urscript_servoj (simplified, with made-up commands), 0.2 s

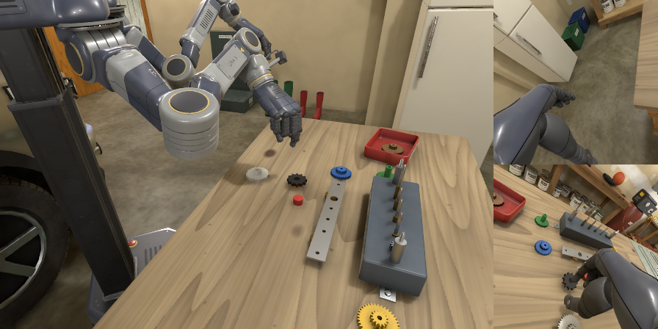R joints 58 75 -84 111 38 -115 106, 454 -336 96, 4 -5 -100, 39 -92 6, 13, tips 15 27 125, 15 67 126, 6 43 74, -10 40 66, -21 40 59. L joints -47 69 51 99 -49 -98 -28, 542 133 186, 0 0 -100, -100 0 0, 96, tips 15 12 123, 21 -106 124, 4 -106 125, -13 -107 122, -28 -104 102. Torso joints 536. Base. Camera 174 -912 429, 25 81 -53, 95 -32 -5
right: servoj([1.0172, 1.3134, -1.4689, 1.9414, 0.6654, -2.0135, 1.8434])
right: rq_move(222)
right: set_thumb([0.015, 0.027, 0.125])
right: set_index([0.015, 0.067, 0.126])
right: set_middle([0.006, 0.043, 0.074])
right: set_ring([-0.010, 0.040, 0.066])
right: set_little([-0.021, 0.040, 0.059])
left: servoj([-0.8215, 1.2074, 0.8853, 1.7266, -0.8512, -1.7135, -0.4890])
left: rq_move(0)
left: set_thumb([0.015, 0.012, 0.123])
left: set_index([0.021, -0.106, 0.124])
left: set_middle([0.004, -0.106, 0.125])
left: set_ring([-0.013, -0.107, 0.122])
left: set_little([-0.028, -0.104, 0.102])
set_torso([0.536])
set_base([0.000, 0.000, 0.0000])

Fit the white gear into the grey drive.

right: servoj([1.0705, 1.4532, -1.5829, 2.0569, 0.8897, -2.0188, 2.1261])
right: rq_move(220)
right: set_thumb([0.015, 0.028, 0.125])
right: set_index([0.015, 0.066, 0.126])
set_base([0.000, 0.000, -0.0001])
